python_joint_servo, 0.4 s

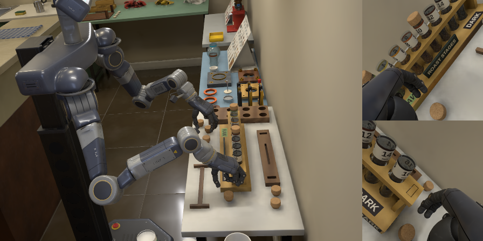R joints 59 45 -67 93 38 -72 8, 548 -268 77, 0 1 -100, 99 16 1, 50, tips 15 14 125, 24 79 125, 6 80 126, -10 40 65, -21 39 59. L joints 45 31 -70 111 22 -83 16, 464 102 78, -1 0 -100, -93 36 1, 50, tips 15 -14 124, 24 -80 126, 6 -79 125, -10 -40 66, -21 -39 59. Torso joints 593. Base. Camera 553 -1297 929, -11 86 -50, 99 7 -11
right.servo_j([1.025, 0.780, -1.162, 1.631, 0.669, -1.250, 0.133])
right.gripper.move(0.050)
right.move_thumb(0.015, 0.014, 0.125)
right.move_index(0.024, 0.079, 0.125)
right.move_middle(0.006, 0.080, 0.126)
right.move_ring(-0.010, 0.040, 0.065)
right.move_little(-0.021, 0.039, 0.059)
left.servo_j([0.789, 0.534, -1.227, 1.939, 0.385, -1.446, 0.281])
left.gripper.move(0.050)
left.move_thumb(0.015, -0.014, 0.124)
left.move_index(0.024, -0.080, 0.126)
left.move_middle(0.006, -0.079, 0.125)
left.move_ring(-0.010, -0.040, 0.066)
left.move_little(-0.021, -0.039, 0.059)
torso.move(0.593)
base.move(0.000, 0.000, 0.000)

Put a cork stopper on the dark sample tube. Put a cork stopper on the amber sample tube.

right.servo_j([1.036, 0.735, -1.186, 1.600, 0.632, -1.200, 0.106])
right.gripper.move(0.039)
right.move_thumb(0.015, 0.019, 0.125)
right.move_index(0.024, 0.074, 0.125)
right.move_middle(0.006, 0.073, 0.126)
left.servo_j([0.833, 0.469, -1.272, 1.903, 0.338, -1.379, 0.241])
left.gripper.move(0.040)
left.move_thumb(0.015, -0.019, 0.124)
left.move_index(0.024, -0.073, 0.126)
left.move_middle(0.006, -0.074, 0.125)
